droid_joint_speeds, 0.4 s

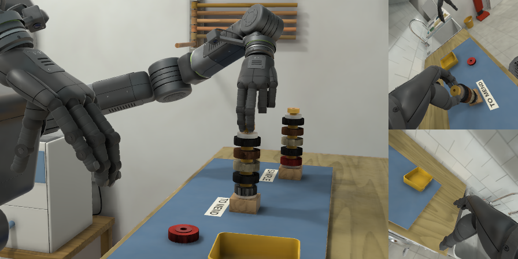R joints 7 120 25 104 109 -68 26, 469 -381 1082, 0 0 -100, 100 0 0, 96, tips 15 -12 123, 21 106 124, 4 106 125, -13 107 122, -28 104 102. L joints 115 25 -72 54 117 -93 -47, 595 121 1061, 0 0 -100, -8 100 0, 25, tips 15 -27 124, 24 -66 126, 6 -67 126, -10 -40 66, -22 -40 59. Torso joints 171. Camera 766 -897 1233, -26 95 -18, 96 27 1

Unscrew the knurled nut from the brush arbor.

[-0.02, 0.00, -0.01, 0.01, -0.01, 0.02, 0.01, 0.00, 0.000, 0.000, 0.000, 0.000, 0.000, 0.000, 0.000, 0.000, 0.000, 0.000, 0.000, 0.000, 0.000, 0.000, 0.000, 0.02, 0.21, -0.11, 0.44, -0.15, 0.37, 0.67, 0.93, 0.007, -0.048, -0.016, -0.002, 0.021, -0.007, 0.000, 0.019, -0.009, 0.000, 0.000, -0.007, 0.002, 0.000, -0.007, 0.007]
